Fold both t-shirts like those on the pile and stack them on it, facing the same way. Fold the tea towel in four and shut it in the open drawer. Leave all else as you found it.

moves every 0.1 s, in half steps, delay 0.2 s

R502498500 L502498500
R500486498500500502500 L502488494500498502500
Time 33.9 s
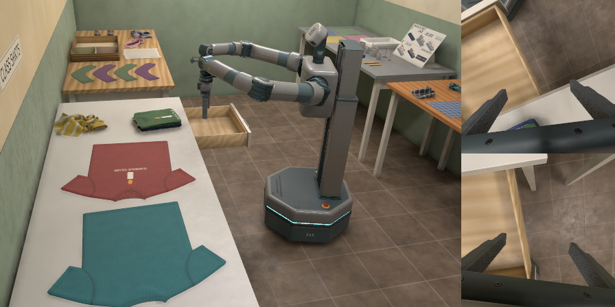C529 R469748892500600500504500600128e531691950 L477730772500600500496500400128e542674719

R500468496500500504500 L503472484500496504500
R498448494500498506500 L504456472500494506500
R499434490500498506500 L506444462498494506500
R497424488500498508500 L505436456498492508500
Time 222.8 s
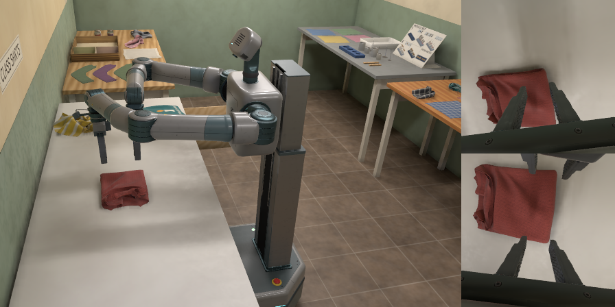C529 R409733654501598482472517594046e403666750 L377733644507598484472517595046e432666594

R502498498
hold
hold
R502508500496500500500 L504508498496498500500
R502522500492498500500 L504520498492498500500
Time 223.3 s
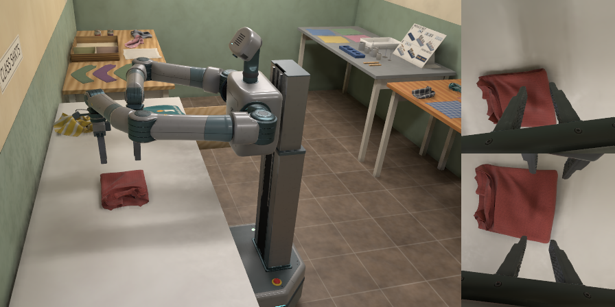C529 R410733653501598482472517594046e403666749 L377733643507598484472517595046e432666593

R500536502488496499500 L506536500488496499500
R500544504486496499500 L506544500486496499500
R500550504484496497500 L508552498484496499500
R500554504484496497500e512550541 L508556496482496499500
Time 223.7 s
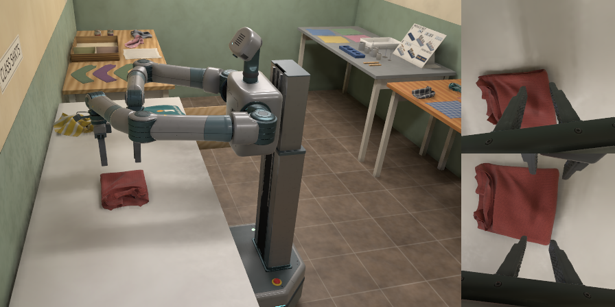C529 R410736653502598479471521593046e404669752 L377736643508598481471521594046e432667595

R502556502482494497500e514550539 L508554498482496499500
R500552504484494499500 L508552498482496501500
R502546502486496499500 L508546498484496501500
R500538502488496499500 L508538498488498501500
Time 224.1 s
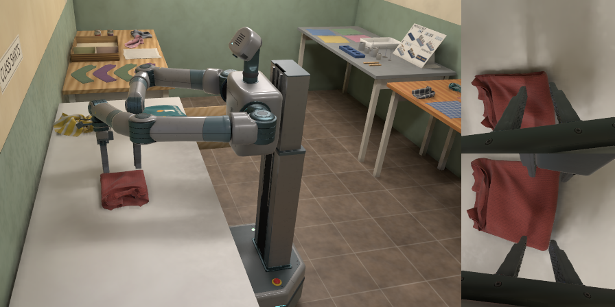C529 R409747654505595469469531590046e405677759 L378747643509595470469531590046e431672601

R502524500 L504522498492498500500
L504510498
R502502500498500500500
hold
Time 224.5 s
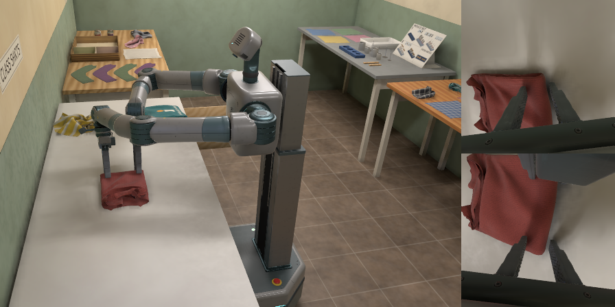C529 R409752655506593463467536587046e408683764 L378752643510593464468537587046e430676606

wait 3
L502498498
R502500498 L502500498
L502502496
L504504496
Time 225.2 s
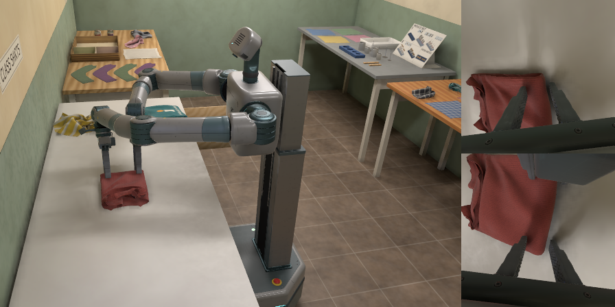C529 R409753655506593463467537587046e408684764 L379753643510593464468538587046e430677607

R502500496 L504504496
L504504496
R504500496500500500494 L502504496500500502494
R504502498
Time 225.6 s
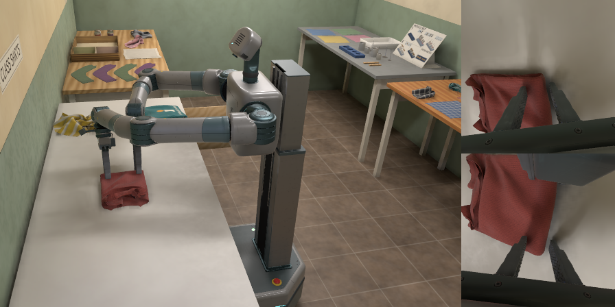C529 R409753655506593463467537587046e408684764 L379754643510593464468538587046e430677607

R504504496 L502504496
R502502498 L502502496
hold
hold
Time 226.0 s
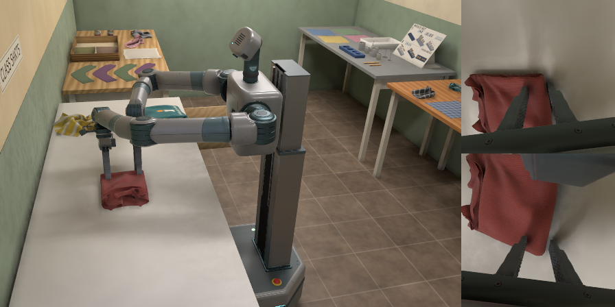C529 R409754654506593463467537587046e408684764 L379754643509593464467537587040e430677606

R502500498500500500495 L502502496500500500494
R502500496
R502500496 L504502494
hold
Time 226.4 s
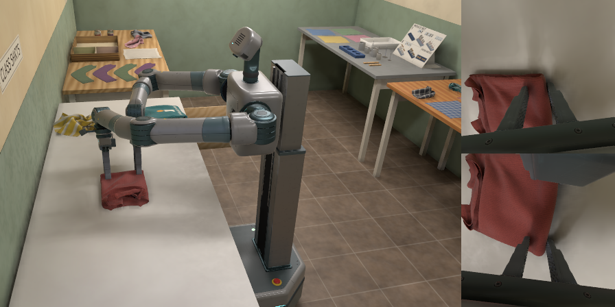C529 R409754654506593463467537587035e408684764 L379754643509593464467537587040e430677606

R502500498500500500494 L502500496498500500495
R502500496 L502502494
R502502496500500500496 L502500496500500500495
hold
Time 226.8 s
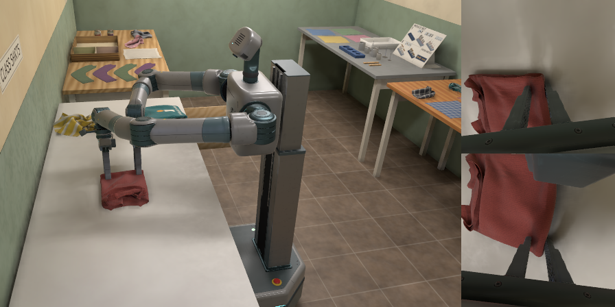C529 R409754654506593463467537587029e408685763 L379755642510593464467537587029e430677606

R502500496500500500494 L504500496500500500495
R504500496 L504502494
hold
L502502496
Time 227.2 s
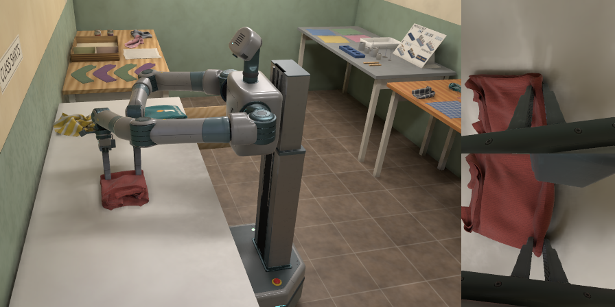C529 R409755654506592462467537587019e408685763 L379755642510593464467537587019e430678606

R502500498500500502495 L502502496500500500495
R502502496
L502502496
hold
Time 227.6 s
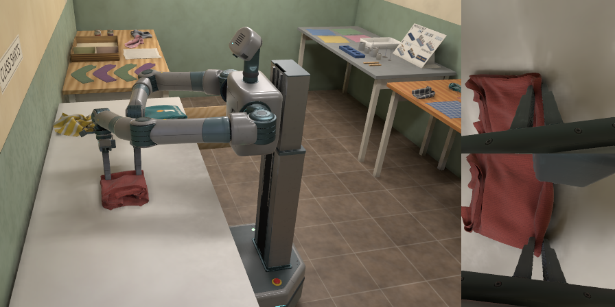C529 R409755653506592462467538587015e408685763 L379755642510593463467538587015e430678606

R502500498502500500495 L502502496500500500495
hold
R502502496502500500495 L502504494500500500494
hold
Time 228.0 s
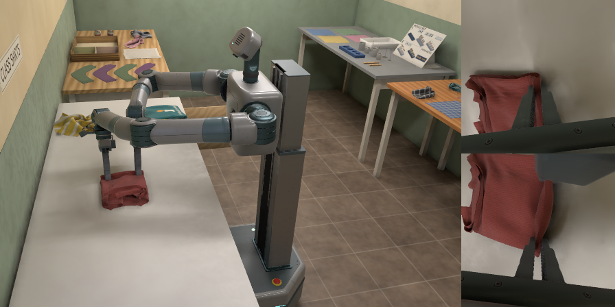C529 R409755653506592462467537587012e408685763 L379755642510592463468538587012e431678606

L502504496
hold
R502502498500500500500
L502504496502500502500
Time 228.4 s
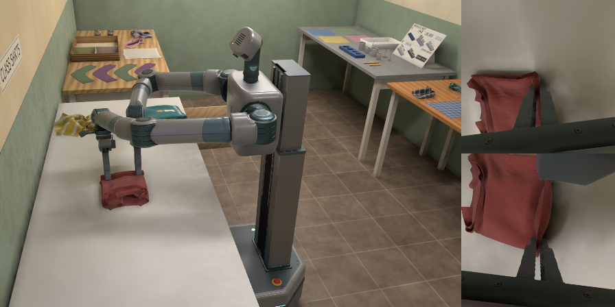C529 R410755653506593463467537587009e407685762 L379755641510592463468538586008e431678606

hold
L502502498
hold
hold
hold
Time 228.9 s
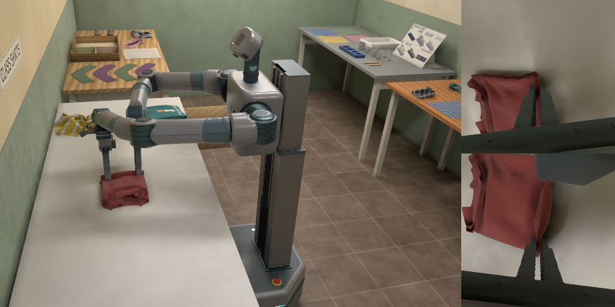C529 R410755653506592462467537587009e407685762 L379755641510592463468538587008e431678605

hold
hold
hold
hold
L500502498
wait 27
L502502500
hold
hold
L500504498
hold
hold
L502502500
hold
hold
hold
hold
hold
hold
hold
hold
R502484492506500496500 L502488492508498494500
R505468486512498495500 L505470486515498491500
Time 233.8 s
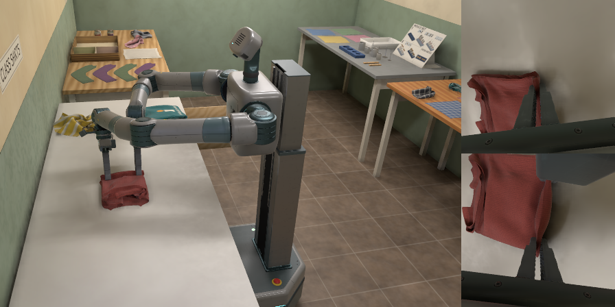C529 R410755653506592462467537587009e407685762 L379754641510592463467538587008e431678605

R507454478514498497500 L507456478516498493500
R509446477514498501500 L511446477514498497500
R511442477512500503500 L511442477512498501500
R513440479512500505500 L513440479512500503500
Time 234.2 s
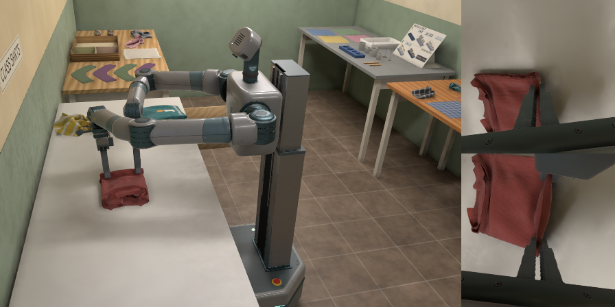C529 R410750650508594468467533588008e406682758 L380750639514594470468533589008e431676601

R511438477512500505500 L511438479512500505500
R511438477512500505500 L511436475512500505500
R512432473512500505500e491444443 L512434473512500505500e511464449
R512428473512500505500e493438442 L512428471512500505500e515462447
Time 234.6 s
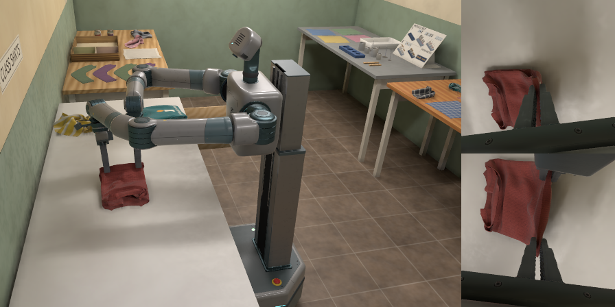C529 R412740647506596474466526590008e403674750 L381740636512596476467527591008e432671592

R512422469512498505500e496434438 L514420469514498505500e517458445
R516416467514498505500 L516416465514498505500e519458443
R516410465514498505500 L516410463514496505500e523440445
R516406463514498505500 L516408461514496505500e527436445
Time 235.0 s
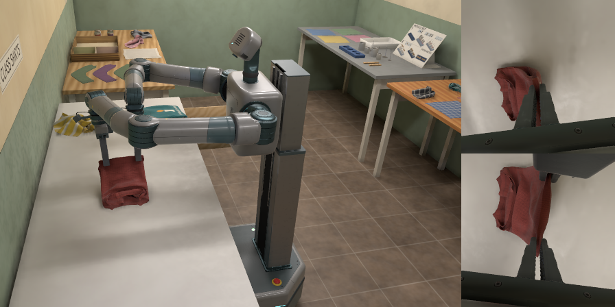C529 R413728642503598481465519592008e402664741 L383728631509598483466519592008e435665582

R514406465514498505500 L516404461514496505500e531438446
R514406465514496505500 L516406461514496505500e531450448
R514408467512496505500 L516408463512496503500
R514412469512496505500 L516412467512496503500
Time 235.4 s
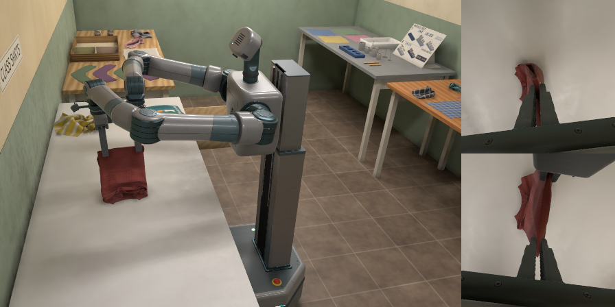C529 R415713636501599489464511593008e403652729 L385713624507599491464511593008e440655571

R511420475512496505500 L514420471512496503500
R511428481510496505500 L513428475510496505500
R507438486508494504500 L511438479508494504500
R506450492508494504500 L509448486506494502500
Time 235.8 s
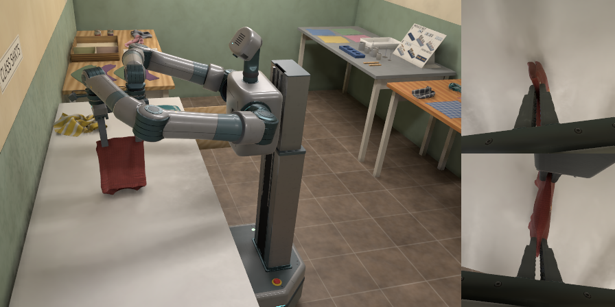C529 R417699631499600495462504592008e406641719 L387699619505600498462504592008e445648564

R502460498506494502500 L504458492506494502500
R502468502506494502500 L502468496506494502500
R500472504504492502500 L502472496504492502500e508488494
R498474504504492502500 L504474496504492502500e506486496
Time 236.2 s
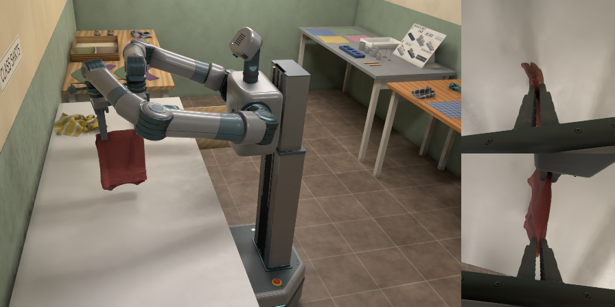C529 R418691629497600499459499591008e409635713 L388691616503600502459499591008e448644560

R498474506504490502500 L504474496504490502500
R498474506504490502500 L502474496504490502500
R496476508504488502500 L502476494504488502500
R494476508504488502500 L502476494504486502500
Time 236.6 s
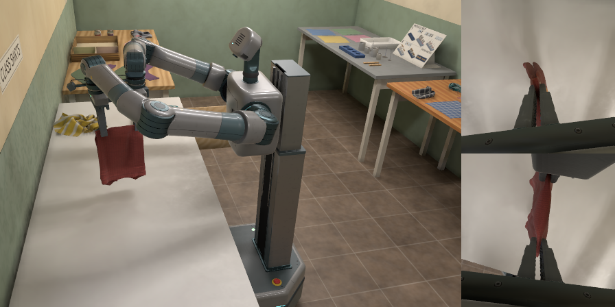C529 R417687630496600501454497589008e410632712 L389687615501600505454497589008e449642558

R494478508504486502500 L502478494504484502500
R494478508504484502500 L502478494504484502500
R491478510504482504500e508482500 L500478494504484502500
R489478509504482504500e510476505 L500476492504482502500
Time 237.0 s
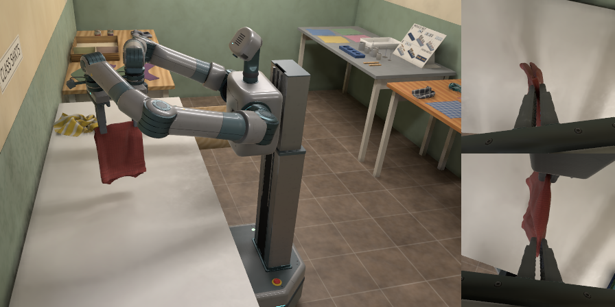C529 R416683631495600503448494585008e411630712 L388683614500600507447494585008e451641557

R489478511504482504500e512472507 L500476492504480502500
R487478511504480502500e510476507 L502478492504480502500
R485480511502478502500e508482506 L502480492502478502500
R485480511502478502500e504492506 L502480492502478502500
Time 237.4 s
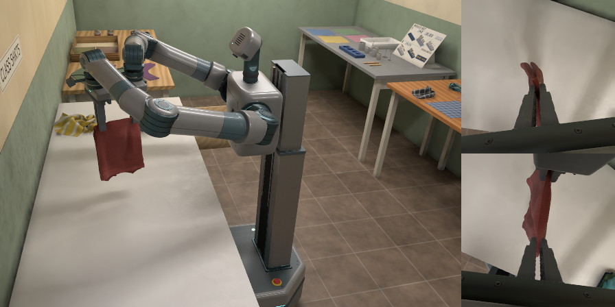C529 R414680632493600505440492580008e412627712 L388680612498600509440492580008e452639555

R483482511502476502500e502496506 L502482492502476504500
R483480511502476502500e506488506 L502482492502476504500
R481482511502474502500e510478509 L503482490502474502500
R479482511502474504500e507482510 L503480490502472502500
